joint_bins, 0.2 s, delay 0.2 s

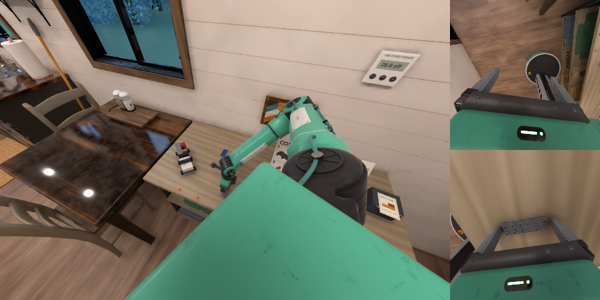R joints 60 64 -112 110 -126 52 41, 381 -362 14, 0 -1 -100, 36 -93 1, 110. L joints 143 78 -122 129 111 -100 50, 391 373 501, 0 0 -100, 0 -100 0, 110. Torso joints 771. Base. Head -46 49. Camera 109 -56 797, 46 -47 -75, -72 -70 0

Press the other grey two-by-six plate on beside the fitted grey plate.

128 128 128 128 129 128 127 189 128 128 128 128 128 128 128 255 128 128 128 128 128 128
